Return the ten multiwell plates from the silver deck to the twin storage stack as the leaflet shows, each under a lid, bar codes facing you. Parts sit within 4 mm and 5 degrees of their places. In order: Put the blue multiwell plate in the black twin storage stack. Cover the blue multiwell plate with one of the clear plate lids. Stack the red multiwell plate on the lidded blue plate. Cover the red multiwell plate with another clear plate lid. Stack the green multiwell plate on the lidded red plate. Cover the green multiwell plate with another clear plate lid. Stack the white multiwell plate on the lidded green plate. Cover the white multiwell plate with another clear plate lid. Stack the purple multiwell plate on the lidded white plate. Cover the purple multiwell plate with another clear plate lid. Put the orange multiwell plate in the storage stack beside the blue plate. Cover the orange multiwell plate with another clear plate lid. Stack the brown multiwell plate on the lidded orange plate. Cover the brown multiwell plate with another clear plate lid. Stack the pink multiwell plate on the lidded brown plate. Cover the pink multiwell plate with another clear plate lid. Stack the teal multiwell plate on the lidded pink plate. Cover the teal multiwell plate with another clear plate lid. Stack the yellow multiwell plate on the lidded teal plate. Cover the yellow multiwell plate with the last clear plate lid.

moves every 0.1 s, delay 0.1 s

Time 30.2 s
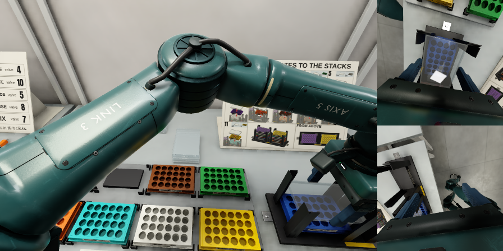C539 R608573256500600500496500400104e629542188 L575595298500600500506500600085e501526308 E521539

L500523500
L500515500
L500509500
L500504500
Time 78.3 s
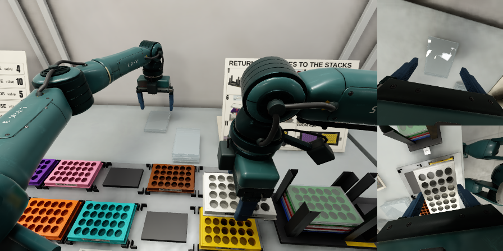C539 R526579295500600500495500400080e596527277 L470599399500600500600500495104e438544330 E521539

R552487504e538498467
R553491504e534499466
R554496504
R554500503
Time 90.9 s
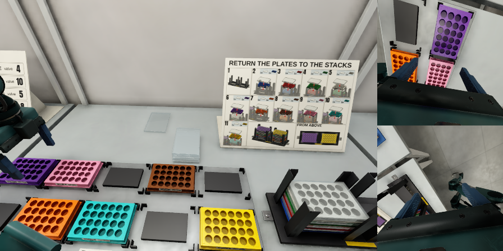C539 R615574246500600500470500405104e624545177 L397593329500600500506500600104e371543258 E521539

L475505504e500500498
L486503503
R500500500 L492502502
L496501501
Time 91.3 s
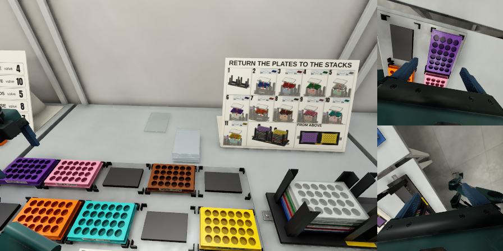C539 R615574246500600500470500405104e624545177 L385595331500600500506500600104e371543257 E521539

hold
hold
hold
hold
L498511501
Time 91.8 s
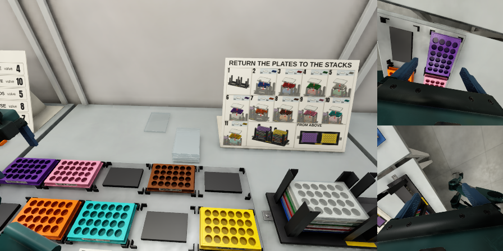C539 R615574246500600500470500405104e624545177 L384595331500600500506500600104e371543256 E521539

L497522503
L497526502499500500500
L498523501
L499517500
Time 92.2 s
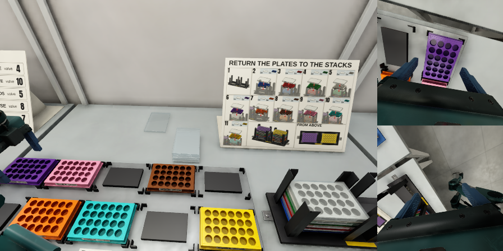C539 R615574246500600500470500405104e624545177 L383603332500600500506500600104e371542258 E521539

L500511500
L500505500
hold
hold
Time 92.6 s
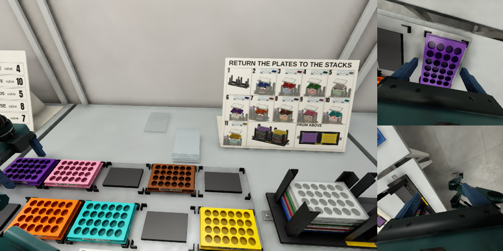C539 R615574246500600500470500405104e624545177 L383608332500600500506500600104e371542258 E521539

L500500500500500500466
hold
hold
hold
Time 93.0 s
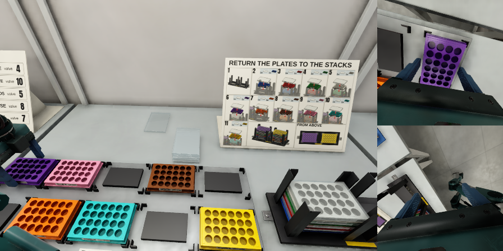C539 R615574246500600500470500405104e624545177 L383608332500600500506500600083e371542258 E521539

hold
hold
L500493500
L501481500e499502497
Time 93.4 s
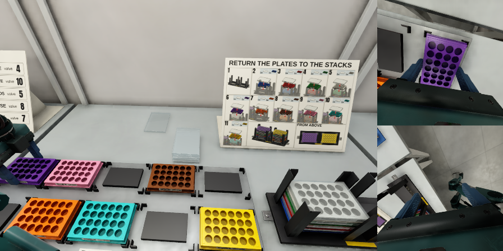C539 R615574246500600500470500405104e624545177 L383608332500600500506500600080e371542258 E521539

L511472499e500504497
L528469495
L542474493
L551482491500500500500
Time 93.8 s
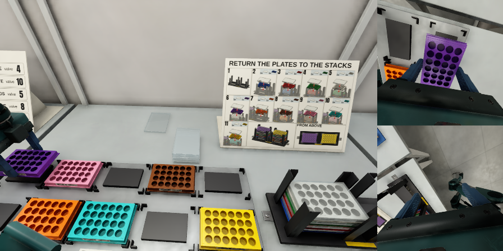C539 R615574246500600500470500405104e624545177 L390597331500600500506500600080e371543258 E521539

L554488490500500500500
L555489490
L555490491500500500500e502502525
L555490491e505503531
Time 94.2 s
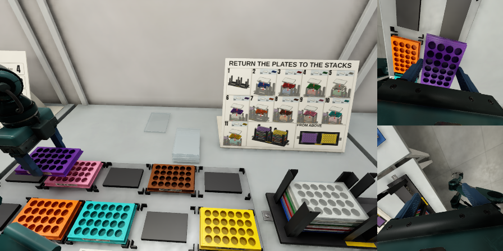C539 R615574246500600500470500405104e624545177 L413591327500600500506500600080e372542263 E521539

L555489491
L555489491500500500500
L554490491
L554490491
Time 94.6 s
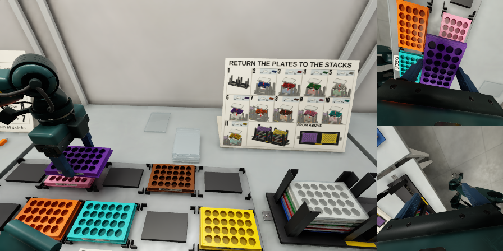C539 R615574246500600500470500405104e624545177 L440586322499600500506500600080e377542283 E521539

L555490492501500499500
L555489492e533492550
L555490491e540489550
L555491492
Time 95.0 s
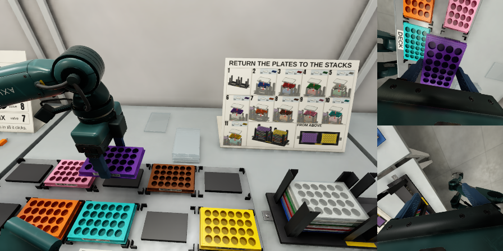C539 R615574246500600500470500405104e625545177 L460582318500600500506500600080e386541299 E521539

L555492491500500500500
L556492492
L556494491
L556495491501500499500
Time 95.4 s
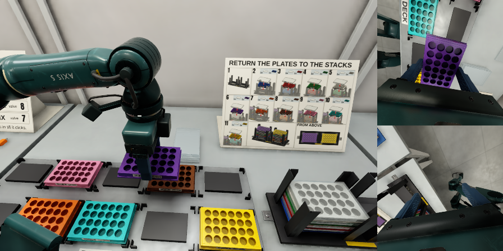C539 R615574246500600500470500405104e624545177 L484579314499600499506501600080e407536318 E521539

L556496491e559488521
L556497491
L556498491
L556499491
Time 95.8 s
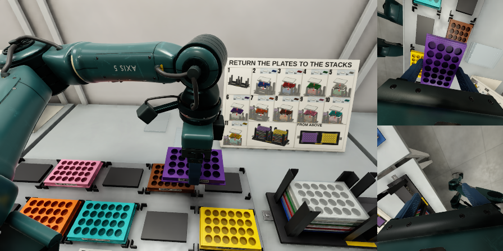C539 R615574246500600500470500405104e624545177 L508577310499600500506500600080e433532328 E521539

L557499491
L557499491
L557499491
L556500492
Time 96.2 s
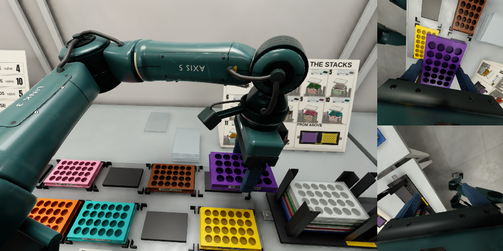C539 R615574246500600500470500405104e625545177 L535576305499600499506501600080e464530328 E521539

L556500492
L557500492501500499500
L556500492
L553500492
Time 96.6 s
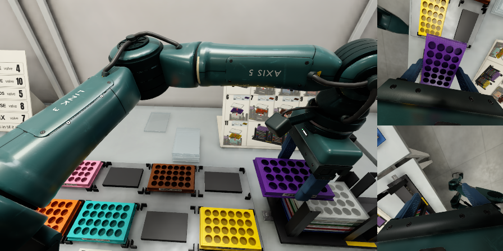C539 R615574246500600500470500405104e625545177 L556577301499600500505500600080e481529322 E521539

L544499494
L532499496
L520499499
L511500500
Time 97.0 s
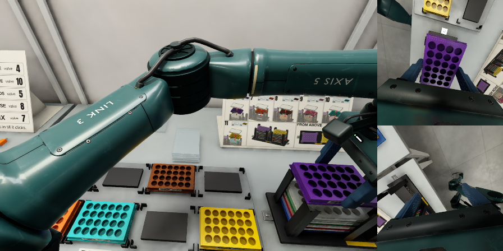C539 R615574246500600500470500405104e624545177 L572577298500600500505500600080e498529312 E521539

L506500500
hold
hold
hold
